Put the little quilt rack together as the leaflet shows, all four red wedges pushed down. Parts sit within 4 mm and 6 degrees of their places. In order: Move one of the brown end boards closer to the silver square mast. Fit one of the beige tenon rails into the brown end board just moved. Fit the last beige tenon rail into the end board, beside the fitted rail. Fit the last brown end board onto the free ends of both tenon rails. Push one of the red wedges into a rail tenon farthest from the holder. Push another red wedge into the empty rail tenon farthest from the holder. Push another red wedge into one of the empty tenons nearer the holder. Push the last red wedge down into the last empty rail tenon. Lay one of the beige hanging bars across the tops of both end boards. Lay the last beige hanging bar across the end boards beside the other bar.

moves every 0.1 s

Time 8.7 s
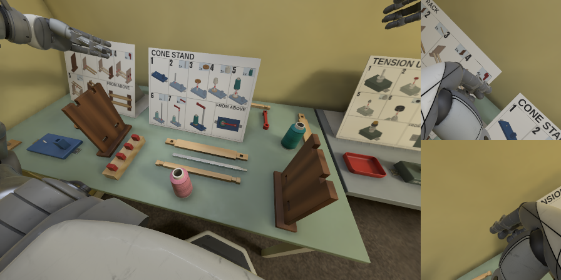C549 R594512356429554544566532567104t509490633i525612635m507613635r489613631e635544266 L417537372583546531545476414104t509510633i525388635m507387635r489387631e357583293 E523549

R500499498 L500499498
R500497498 L500497498
R501493499e500494501 L501493499e500493501
R501487499e500488501 L501486499e500486501
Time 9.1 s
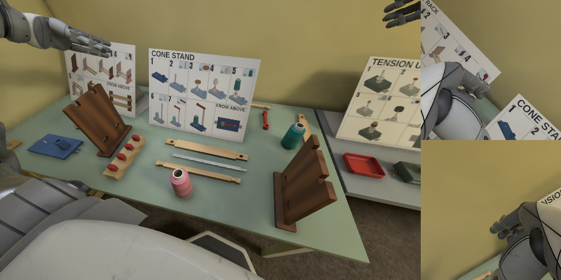C549 R594512356429554544566532567104t509490633i525612635m507613635r489613631e635544266 L417537372583546531545475414104t509510633i525388635m507387635r489387631e357583293 E523549

R501481498e500482501 L501480498e500481500
R500476498e499478501 L500475498e500476501
R500471498e499474502 L500471498e499472502
R500474499e499476502 L500473499e499474502
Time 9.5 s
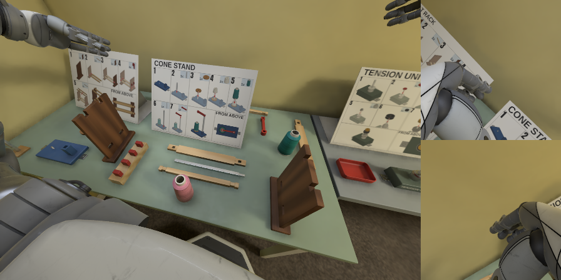C549 R594510356429554544566532567104t509490633i525612635m507613635r489613631e635544266 L417535372583546531545476414104t509510633i525388635m507387635r489387631e357582294 E523549

R501478499e499479501 L500477499e500478501
R501479499e500480501 L501479499e500479501
R501479498e500481501 L501479498e500480500
R501479498e500481500 L500479498e500480500
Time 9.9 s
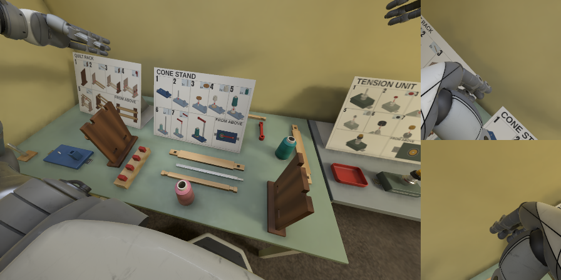C549 R594511356429554544566532567104t509490633i525612635m507613635r489613631e635542266 L417535372583546531545475414104t509510633i525388635m507387635r489387631e356581294 E523549

R500480498e500481500 L500480499e500480500
R500480498e500481501 L500479499e500480501
R501479498e499481501 L501479498e500479501
R501480499e500482501 L501480498e500481500
